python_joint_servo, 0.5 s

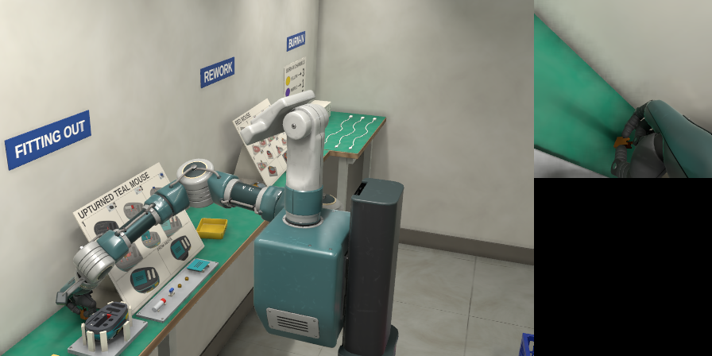R joints 95 14 -114 83 59 -77 82, 620 -17 795, -9 -27 -96, 99 -15 -5, 4, tips 18 33 106, 18 59 108, 6 44 67, -10 40 60, -21 39 54. Torso joints 591. Base. Camera -261 1057 1656, 33 -88 -35, -94 -35 1
arm.servo_j([1.651, 0.237, -1.987, 1.448, 1.035, -1.349, 1.426])
arm.gripper.move(0.004)
arm.move_thumb(0.018, 0.033, 0.106)
arm.move_index(0.018, 0.059, 0.108)
arm.move_middle(0.006, 0.044, 0.067)
arm.move_ring(-0.010, 0.040, 0.060)
arm.move_little(-0.021, 0.039, 0.054)
torso.move(0.591)
base.move(0.000, 0.000, 0.000)

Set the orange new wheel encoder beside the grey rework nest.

arm.servo_j([1.795, 0.273, -1.906, 1.586, 1.131, -1.418, 1.336])
arm.gripper.move(0.000)
arm.move_thumb(0.018, 0.040, 0.103)
arm.move_index(0.020, 0.050, 0.104)
arm.move_middle(0.006, 0.044, 0.063)
arm.move_ring(-0.010, 0.041, 0.058)
arm.move_little(-0.021, 0.041, 0.052)
torso.move(0.592)
